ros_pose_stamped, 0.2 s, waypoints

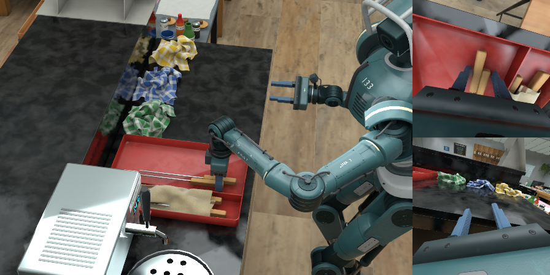R 393 -189 32, 100 1 -2, 1 -91 42, 47. L 519 265 19, 0 0 -100, -1 100 0, 48. Base. Camera 372 1545 1359, 11 -73 -67, -99 -16 1
right_pose: {position: {x: 0.3931, y: -0.1887, z: 0.0318}, orientation: {x: 0.696, y: 0.156, z: 0.685, w: 0.147}}
right_gripper: {position: 0.0471}
left_pose: {position: {x: 0.5194, y: 0.2651, z: 0.0191}, orientation: {x: 0.003, y: -1.000, z: 0.000, w: 0.001}}
left_gripper: {position: 0.0482}
base: {forward: 0.0000, left: 0.0000, turn_left: 0.000}

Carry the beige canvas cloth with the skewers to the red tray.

right_pose: {position: {x: 0.3927, y: -0.1892, z: 0.0319}, orientation: {x: 0.692, y: 0.160, z: 0.687, w: 0.152}}
left_pose: {position: {x: 0.5177, y: 0.2678, z: 0.0538}, orientation: {x: 0.003, y: -1.000, z: 0.000, w: 0.000}}
base: {forward: -0.0001, left: -0.0003, turn_left: 0.000}
